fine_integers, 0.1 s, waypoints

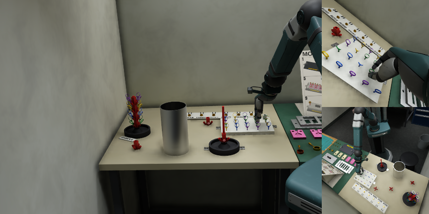R 613 -250 50, 7 15 -99, 77 -64 -4, 5, tips 15 33 124, 16 60 125, 6 44 74. Base. Camera -373 868 653, 79 -51 -34, -57 -82 -8
61334,-24995,4976,-27409,-12862,-1992,452,1510,3267,12431,1580,6039,12532,629,4398,7390,0,0,0

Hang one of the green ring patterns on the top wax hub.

61294,-25091,4288,-27477,-12847,-2021,480,1518,3300,12442,1567,6094,12582,623,4392,7393,-3,0,-3
